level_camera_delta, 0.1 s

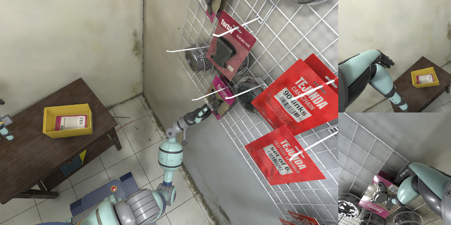R 271 806 369, 22 -97 14, 84 26 48, 16, tips 15 31 124, 21 62 126, 4 62 125, -12 63 121. L -392 607 210, 0 100 0, 50 0 -87, 96, tips 15 12 123, 21 -106 124, 4 -106 125, -13 -107 122. Camera 1282, 11 92 38, 99 -12 0

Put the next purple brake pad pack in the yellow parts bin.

R500500500500500500492t500504500i500494500m500495500r500495500 L500500500
